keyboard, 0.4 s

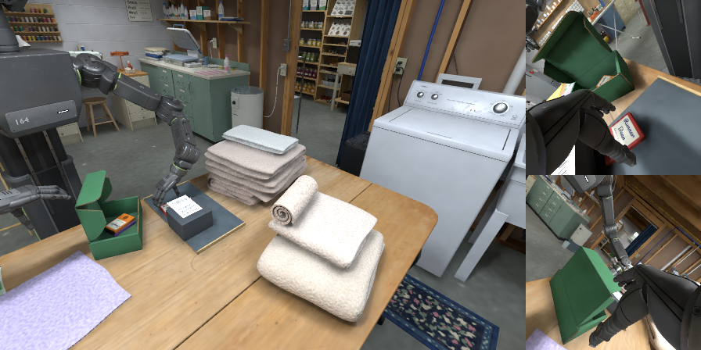R -543 434 522, 20 91 37, 44 -42 80, 81, tips 12 -10 103, 18 88 104, 3 89 105, -10 90 102, -24 88 86. L -349 600 808, -2 100 -1, 76 2 65, 74, tips 13 5 105, 17 -79 107, 3 -83 105, -10 -83 102, -24 -86 87. Base. Camera 654, 2 51 86, 100 -3 0

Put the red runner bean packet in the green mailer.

L> f18 s1 x2 thumb 0 -4 1 index 0 -2 0 middle 0 1 0 little 0 -4 -2
